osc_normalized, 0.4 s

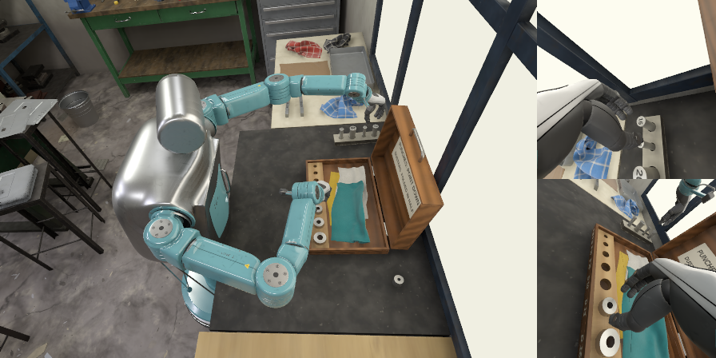R 493 23 80, 0 0 -100, 53 85 0, 42, tips 15 18 124, 21 75 126, 4 75 125. L 729 397 135, 0 0 -100, -82 -57 0, 36, tips 15 -21 125, 21 -72 126, 4 -72 125. Base. Camera 461 -613 1005, -13 63 -77, 99 5 -12

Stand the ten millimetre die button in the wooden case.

[0.148, -0.297, 0.074, 0.000, -0.001, -0.259, 0.01, 0.000, 0.000, 0.000, 0.000, 0.000, 0.000, 0.000, 0.000, 0.000, 0.000, 0.000, 0.000, 0.000, 0.000, 0.000, 0.26, 0.000, 0.000, 0.000, 0.000, 0.000, 0.000, 0.000, 0.000, 0.000, 0.000, 0.000, 0.000]
